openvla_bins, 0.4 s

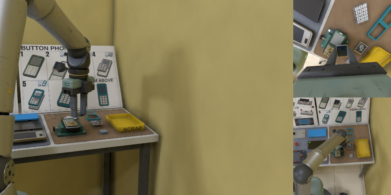R -232 51 1071, -4 97 23, 49 -18 85, 35. Camera 369, 5 -97 -23

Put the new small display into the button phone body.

106 129 130 124 220 150 58
